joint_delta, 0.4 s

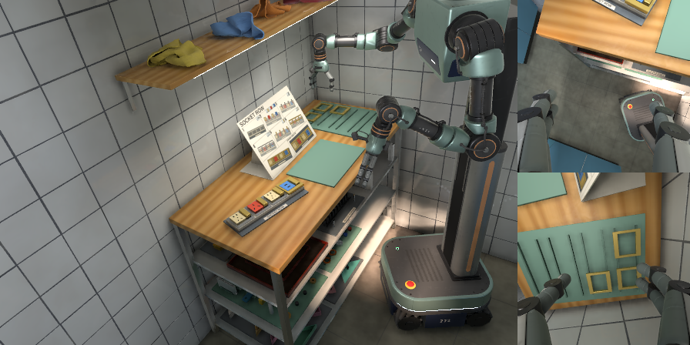R joints 13 51 78 50 -96 33, 451 -561 200, -1 1 -100, 75 -67 -1, 93, tips 0 -56 145, 12 54 146, -12 54 146. L joints -12 5 135 5 -105 72, 385 247 217, 29 0 -96, -35 -93 -11, 126, tips 0 75 145, 12 -74 147, -12 -74 147. Torso joints 885. Base. Camera 597 1354 1011, 11 -82 -56, -99 -3 -15

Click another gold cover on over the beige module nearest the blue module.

R599544322500509308499t500500500i500500500m500500500 L501500499500500500500 B500500500
